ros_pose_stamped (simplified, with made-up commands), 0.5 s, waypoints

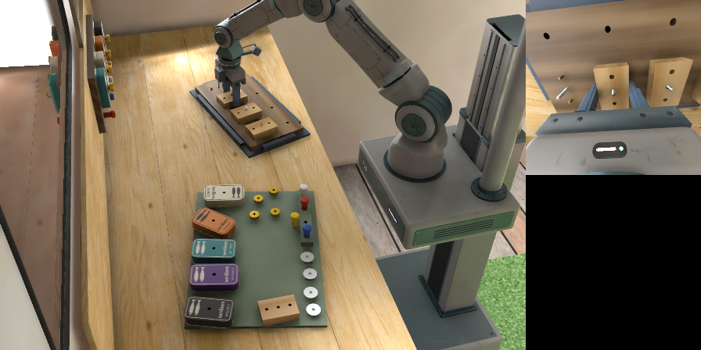R 477 -446 41, 0 0 -100, -28 96 0, 51. Base. Camera 767 1180 1174, -17 -73 -66, -97 24 -1
pose: {position: {x: 0.4772, y: -0.4460, z: 0.0407}, orientation: {x: 0.143, y: -0.990, z: 0.000, w: 0.000}}
gripper: {position: 0.0512}
base: {forward: 0.0000, left: 0.0000, turn_left: 0.000}

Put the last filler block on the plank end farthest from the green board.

pose: {position: {x: 0.4770, y: -0.4460, z: 0.0392}, orientation: {x: 0.143, y: -0.990, z: 0.000, w: 0.000}}
gripper: {position: 0.0642}
